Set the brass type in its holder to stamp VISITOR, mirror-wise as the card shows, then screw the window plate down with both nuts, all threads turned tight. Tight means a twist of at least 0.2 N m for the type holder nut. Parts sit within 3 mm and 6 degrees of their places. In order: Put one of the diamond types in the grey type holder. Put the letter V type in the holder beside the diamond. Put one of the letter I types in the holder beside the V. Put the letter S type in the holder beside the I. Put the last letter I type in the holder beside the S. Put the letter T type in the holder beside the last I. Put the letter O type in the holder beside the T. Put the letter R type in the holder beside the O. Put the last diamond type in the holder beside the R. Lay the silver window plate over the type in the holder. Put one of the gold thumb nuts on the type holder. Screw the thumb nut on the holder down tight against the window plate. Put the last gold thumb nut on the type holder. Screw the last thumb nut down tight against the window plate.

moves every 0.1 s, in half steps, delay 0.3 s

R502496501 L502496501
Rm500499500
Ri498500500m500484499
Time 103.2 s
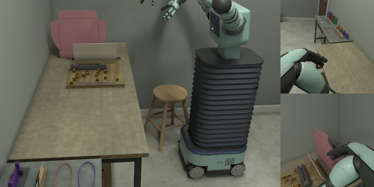C527 R511604768447566447428498569081t513490603i518589604m503590605e573567845 L532601682422563508490476597081t513510603i518411604m503411605e600578640

Ri496500500m500463488 L504498501
Ri496500500m501453468
Ri497500500m502465463
hold
Rm501496488
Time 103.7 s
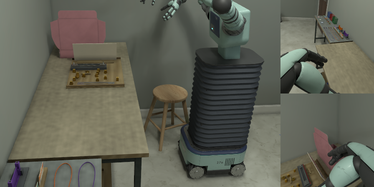C527 R511604768447566447428498569073t513490603i515589604m503562599e573567844 L532601682422563508490476597081t513510603i518411604m503411605e600578640

Rm500498494
Rm500500496
R504500501m500500497
R507506496497498495500
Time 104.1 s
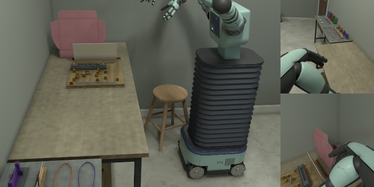C527 R511604768447566447428498569061t513490603i513589604m505537566e573567844 L532601682422563508490476597081t513510603i518411604m503411605e600578640

R511516489490496489500
R517530482484496481500
R523542475481494472500
R534550468474492464500
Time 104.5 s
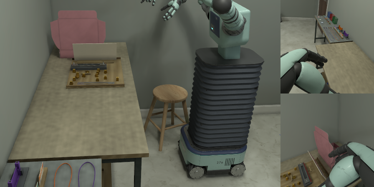C527 R512605767450567445427502569061t513489603i513589604m505537563e573568845 L532601682422563508490476597081t513510603i518411604m503411605e600578640

R544552460468492456500
R554552452462494448500e476538506
R566548447454496440500e475546510
R575538445448498432500e474558514
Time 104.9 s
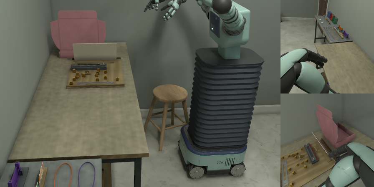C527 R517614761465566434427525564061t513489603i513589604m505537562e569573845 L532601682422563508490476597081t513510603i518411604m503411605e600578640

R579522446443502427500e474568518
R578504448437506419500e478574521
R572480455433510410500e483578524
R559458466431516403500e489584526
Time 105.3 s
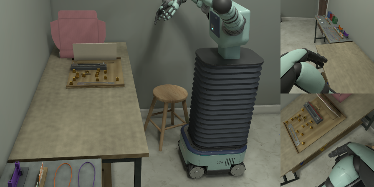C527 R534625747496545411454578541061t513489603i513589604m505537562e563583847 L532601682422563508490476597081t513510603i518411604m503411605e600578640

R539440479432524397500
R512426495432528391500
R483422516431532386500e511596530
R454430539435536381500e522596535
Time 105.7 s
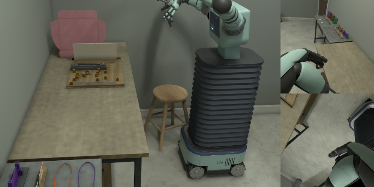C527 R548618737499496400521598496061t513489603i513589604m505537562e560599852 L532601682422563508490476597081t513510603i518411604m503411605e600578640

R430444562438538378500e531596537
R412468582438538376500e540594536
R403496598441538374500
R404526611444536375500
